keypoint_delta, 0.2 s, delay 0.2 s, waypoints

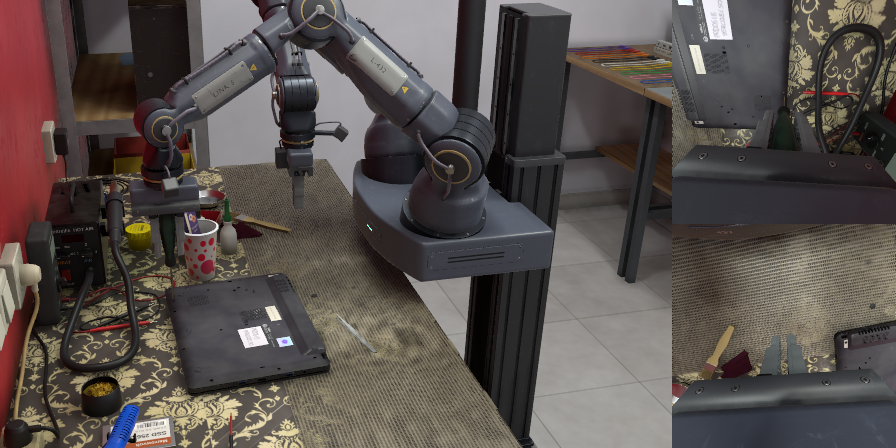R -72 625 1514, 0 100 0, 16 0 -99, 8. L -283 602 1242, 0 100 0, -97 0 -24, 26. Base. Camera 747, 0 41 91, 100 -1 0

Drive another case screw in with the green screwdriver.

R471500460497500505499500495 L500480499525500509475500495 B499500500
